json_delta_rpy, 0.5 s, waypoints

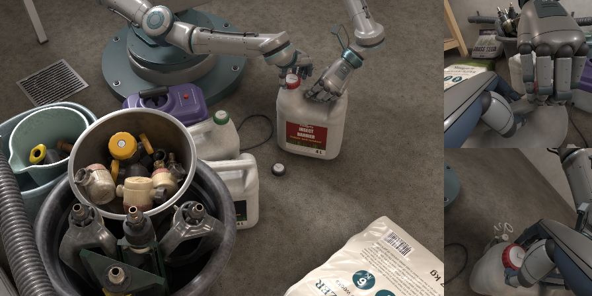R 528 199 287, 1 -1 -100, -51 86 -1, 46, tips 15 17 122, 22 78 123, 4 77 123, -13 78 120, -28 82 106. L 572 243 251, -37 -45 -81, -70 71 -8, 12, tips 10 -30 121, 18 -61 122, 2 -51 122, -12 -49 119, -28 -52 106. Camera 1561 -382 1410, -60 21 -77, 39 92 -5

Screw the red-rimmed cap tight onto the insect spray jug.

{"right": {"position": {"x": -0.4, "y": -0.4, "z": 2.1}, "rotation": {"roll": 0.0, "pitch": -0.3, "yaw": -13.1}, "grip": 0.29, "thumb": {"thumb_x": 2.0, "thumb_y": 24.8, "thumb_z": -7.1}, "index": {"index_x": -1.5, "index_y": -16.7, "index_z": -2.1}, "middle": {"middle_x": 0.9, "middle_y": -9.3, "middle_z": -1.9}, "ring": {"ring_x": 0.0, "ring_y": -5.0, "ring_z": 0.0}, "little": {"little_x": 0.0, "little_y": -8.0, "little_z": 1.0}}, "left": {"position": {"x": 1.7, "y": 0.7, "z": 11.6}, "rotation": {"roll": 0.4, "pitch": -0.3, "yaw": 0.0}, "grip": 0.00, "thumb": {"thumb_x": 10.4, "thumb_y": -41.4, "thumb_z": -23.6}, "index": {"index_x": 1.0, "index_y": 24.8, "index_z": -10.1}, "middle": {"middle_x": 3.0, "middle_y": 10.6, "middle_z": -6.0}, "ring": {"ring_x": 0.6, "ring_y": 3.6, "ring_z": -1.6}, "little": {"little_x": 1.0, "little_y": 1.2, "little_z": -0.4}}}
